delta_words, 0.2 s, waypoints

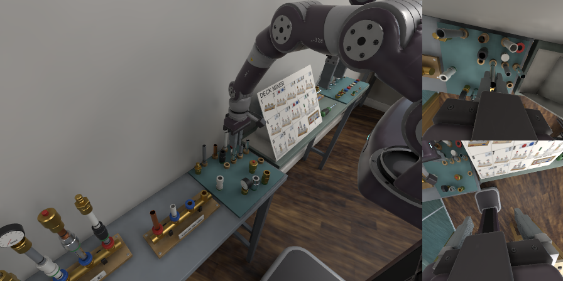R 373 294 638, 0 100 0, 72 0 69, 94. L 98 559 639, 0 100 0, 72 0 69, 14. Base. Camera 677, 1 65 76, 100 -1 0

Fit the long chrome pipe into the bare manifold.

R right 1 tipaway 0 L left 15 up 35 near 24 tipaway 0 close 14 B500500500
